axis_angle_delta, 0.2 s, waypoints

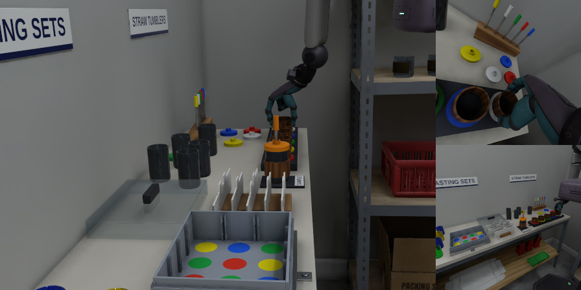R 434 -319 48, -3 -7 -100, 90 -45 0, 52, tips 14 10 124, 23 78 126, 6 77 125, -10 43 56, -22 41 51. Base. Camera 373 1251 385, 16 -95 -25, -99 -16 -5

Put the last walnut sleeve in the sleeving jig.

position: -0.1 -0.3 -0.2; rotation: 0.88 -0.48 -0.01 3.4; gripper: 3.7; thumb: 0.1 1.6 -0.2; index: -0.1 -0.8 -0.1; middle: 0.0 -0.7 -0.1; ring: 0.0 0.0 0.0; little: 0.0 0.0 0.0
base: 0.0 0.0 0.0
